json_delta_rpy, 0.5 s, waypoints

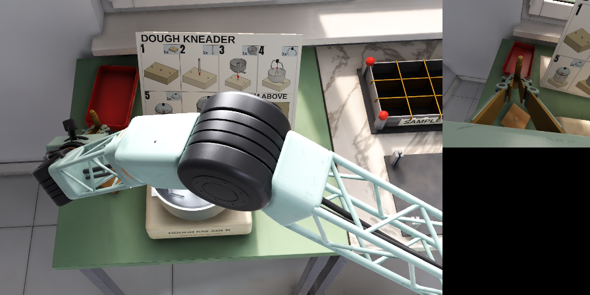R 894 -606 107, 0 -71 -70, -100 0 0, 14. Base. Camera 594 63 1206, -1 -48 -88, -100 7 -2

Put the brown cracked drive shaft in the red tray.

{"arm": {"position": {"x": -0.2, "y": 0.0, "z": 41.8}, "rotation": {"roll": 0.4, "pitch": -0.2, "yaw": -0.1}, "grip": 0.00}}
